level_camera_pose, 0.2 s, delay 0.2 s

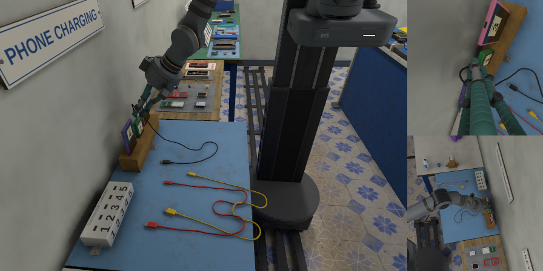R -230 435 702, -61 79 3, 47 33 82, 12. Base. Camera 588, -2 61 79, 100 3 0
R442609425439579503547533582012 B500500500

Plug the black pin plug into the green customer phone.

R443611426439579503547533582000
